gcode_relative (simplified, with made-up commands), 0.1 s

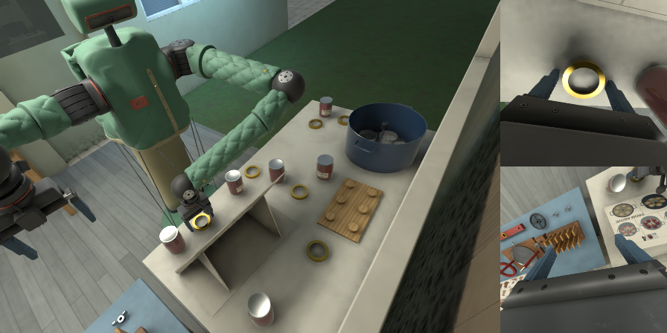R 664 -420 1204, 0 0 -100, 0 100 0, 110. L 551 -123 795, 0 0 -100, 0 -100 0, 87. Base. Camera 1180 -261 1621, -60 40 -70, 66 74 -14

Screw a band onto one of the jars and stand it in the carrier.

T2 G91 G1 X-0.3 Y-0.1 Z-0.6 A0.4 B-0.2 C0.0 S60.6
